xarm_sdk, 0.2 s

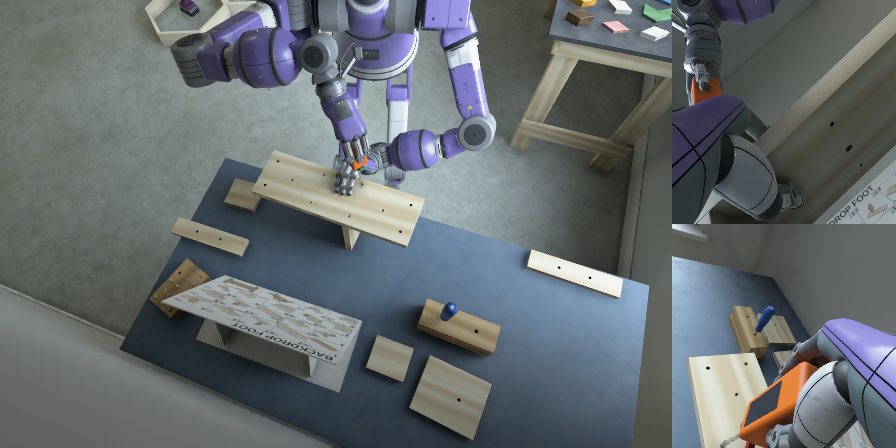R 443 7 363, 2 7 -100, 87 50 5, 35, tips 10 21 124, 22 69 125, 6 72 125, -13 71 121. L 462 -38 173, 97 -26 -3, 3 22 -98, 12, tips 15 -32 125, 21 -61 125, 4 -58 124, -13 -54 122. Base. Camera 1005 95 1194, -40 -12 -91, -12 99 -8
right.set_servo_cartesian([443.4, 6.9, 363.0, 177.0, -2.6, 120.0])
right.set_gripper_position(310)
right.move_thumb(9.9, 20.6, 123.6)
right.move_index(22.4, 69.1, 124.6)
right.move_middle(5.5, 72.1, 125.2)
right.move_ring(-12.7, 70.7, 120.7)
left.set_servo_cartesian([462.1, -38.0, 173.0, -91.5, 12.5, -105.2])
left.set_gripper_position(107)
left.move_thumb(15.5, -32.1, 124.8)
left.move_index(20.6, -60.6, 125.4)
left.move_middle(4.0, -57.8, 124.4)
left.move_ring(-12.6, -54.3, 121.5)
base.move(0.0, 0.0, 0.0)

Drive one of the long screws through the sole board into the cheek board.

right.set_servo_cartesian([442.6, 7.3, 357.0, 177.1, -2.5, 119.8])
right.set_gripper_position(178)
right.move_thumb(20.9, 72.2, 97.7)
right.move_index(20.0, 38.7, 112.0)
right.move_middle(4.8, 53.1, 118.5)
right.move_ring(-12.0, 63.3, 118.4)
left.set_servo_cartesian([461.3, -37.5, 175.0, -91.3, 13.0, -105.1])
left.set_gripper_position(0)
left.move_thumb(16.5, -85.1, 89.7)
left.move_index(19.3, -30.1, 109.7)
left.move_middle(5.0, -46.8, 119.4)
left.move_ring(-11.6, -47.3, 117.5)
